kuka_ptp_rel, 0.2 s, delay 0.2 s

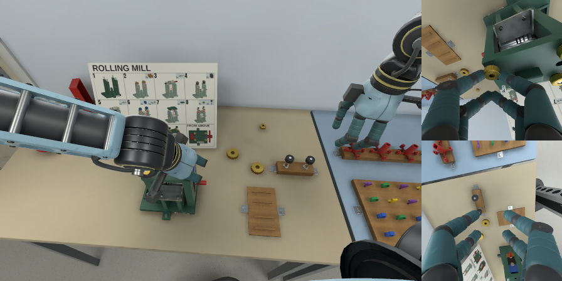R joints 137 101 -119 126 -86 108 58, 332 -401 1129, 1 0 -100, -86 50 0, 36, tips 19 -26 131, 19 26 131, -19 26 131, -19 -26 131. L joints 128 11 -126 122 -98 37 160, 397 -46 1053, 32 -30 -90, 69 73 0, 16, tips 18 16 130, 19 -16 130, -19 -4 127, -19 5 127. Torso joints 792. Base. Camera 126 -23 1486, 60 -17 -78, -28 -96 0

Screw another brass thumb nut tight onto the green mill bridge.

R: PTP_REL {A1 -0.06, A2 0.10, A3 -0.04, A4 0.08, A5 -0.10, A6 -0.06, A7 -0.02}
R: GRIP(35.6)
L: PTP_REL {A1 -10.88, A2 7.49, A3 7.44, A4 -4.73, A5 12.67, A6 5.97, A7 -41.45}
L: GRIP(0.9)
